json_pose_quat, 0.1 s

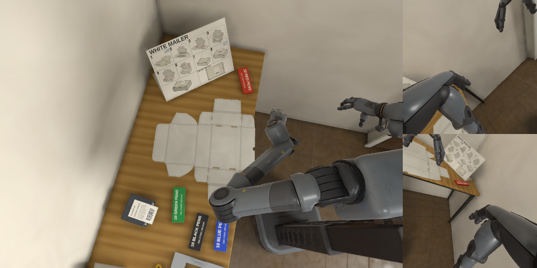R 386 -178 168, -1 0 -100, 87 50 -1, 96, tips 17 -13 122, 29 106 123, 6 107 125, -18 107 121. L 386 181 167, -1 -1 -100, -87 50 0, 96, tips 17 13 122, 29 -106 123, 6 -107 125, -18 -107 121. Base. Camera 15 578 1309, 33 -5 -94, -16 -99 -1
{"right": {"position": [0.386, -0.178, 0.168], "rotation": [0.002, -0.501, -0.865, 0.003], "gripper": 0.096, "thumb": [0.017, -0.013, 0.122], "index": [0.029, 0.106, 0.123], "middle": [0.006, 0.107, 0.125], "ring": [-0.018, 0.107, 0.121]}, "left": {"position": [0.386, 0.181, 0.167], "rotation": [0.005, 0.500, -0.866, 0.002], "gripper": 0.096, "thumb": [0.017, 0.013, 0.122], "index": [0.029, -0.106, 0.123], "middle": [0.006, -0.107, 0.125], "ring": [-0.018, -0.107, 0.121]}, "base": [0.000, 0.000, 0.000]}

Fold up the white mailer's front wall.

{"right": {"position": [0.386, -0.178, 0.167], "index": [0.029, 0.106, 0.124]}, "left": {"position": [0.386, 0.180, 0.167]}, "base": [0.061, -0.001, -0.020]}
